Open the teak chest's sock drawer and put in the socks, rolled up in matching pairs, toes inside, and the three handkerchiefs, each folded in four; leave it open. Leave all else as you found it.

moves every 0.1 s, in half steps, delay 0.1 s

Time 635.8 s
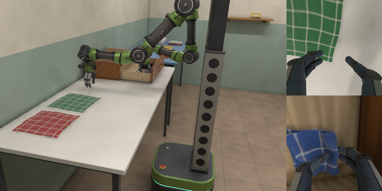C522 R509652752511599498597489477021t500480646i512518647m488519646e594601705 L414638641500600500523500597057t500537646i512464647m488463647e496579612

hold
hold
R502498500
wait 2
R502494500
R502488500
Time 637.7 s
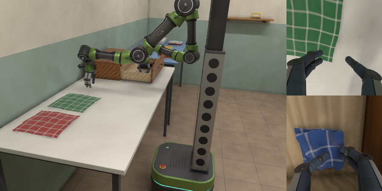C522 R505650753501600500597499477026t500478646i512521647m488521646e595601704 L414638641500600500523500597057t500537646i512464647m488463647e496579612

hold
hold
hold
hold
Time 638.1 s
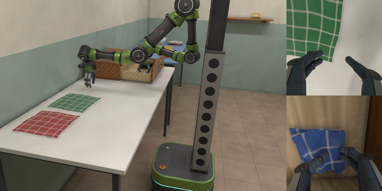C522 R506653753500600500597500477026t500478646i512521647m488521646e596601703 L414638641500600500523500597057t500537646i512464647m488463647e496579612

hold
R502500500
R502502500
R502504500
R502504500
R502504500
R502504500
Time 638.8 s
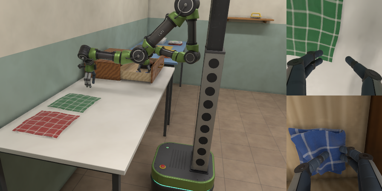C522 R506653753500600500597500477026t500478646i512521647m488521646e596601703 L414638641500600500523500597057t500537646i512464647m488463647e496579612

R502504500
R500504500
R496504501
R492504502t500499500
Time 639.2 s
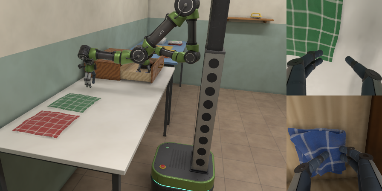C522 R506654753500600500597500476025t500478645i512521646m488521646e596601703 L414638640500600500523500597057t500537646i512464647m488463647e496579612

R484502504
R479502505
R472502505
R470502505
